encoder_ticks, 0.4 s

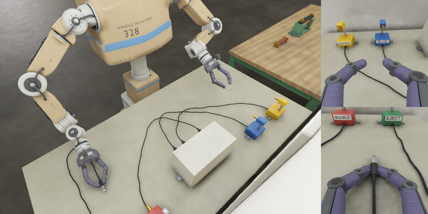R joints 26 63 -87 77 38 -15 172, 465 -512 11, 90 -7 -42, -8 -100 0, 9, tips 0 -14 146, 0 11 146. L joints 37 37 -90 117 71 -60 111, 480 223 139, 91 0 -42, 0 -100 0, 27, tips 0 22 146, 0 -22 147. Torso joints 589. Base. Camera 847 -456 775, -54 38 -75, 62 79 -4
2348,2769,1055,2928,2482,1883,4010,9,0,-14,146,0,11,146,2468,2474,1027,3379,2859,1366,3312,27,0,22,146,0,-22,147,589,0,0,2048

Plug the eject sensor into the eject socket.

2353,2781,1056,2960,2476,1865,3997,0,0,22,122,0,-36,107,2468,2474,1027,3380,2860,1366,3311,27,0,22,146,0,-22,147,589,0,0,2048
